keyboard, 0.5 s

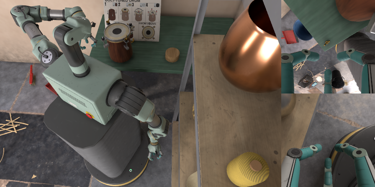R 40 1506 372, 3 91 -42, -95 15 27, 36, tips 0 -26 146, 22 13 147, -22 13 147. L -391 918 958, 0 100 0, 98 0 -18, 44, tips 0 30 133, 26 -15 133, -26 -15 132. Base. Camera 1839, -4 85 53, 100 4 0

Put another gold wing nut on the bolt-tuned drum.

L> a3 f97 q28
